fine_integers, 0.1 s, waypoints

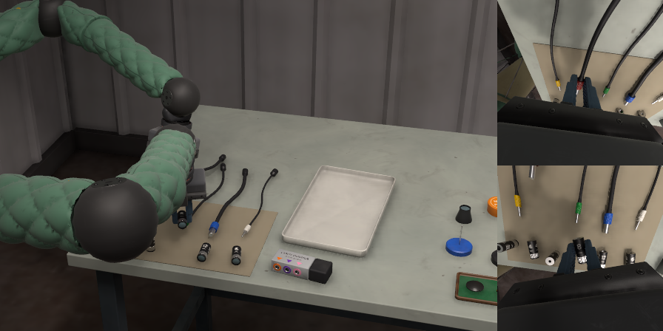R 553 -361 870, 16 20 -97, 84 -55 3, 19. L 613 -214 862, -27 -4 -96, 46 -88 -9, 13. Camera -256 -1622 1847, 54 68 -50, 78 -62 -1
55305,-36060,86976,-26582,-14401,-3598,1902,61300,-21376,86226,-29916,-7534,4263,1265

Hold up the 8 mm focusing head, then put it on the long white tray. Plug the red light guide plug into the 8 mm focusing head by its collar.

55363,-35554,90395,-28110,-13257,-4042,4,61485,-21630,89237,-28281,-7449,4623,0
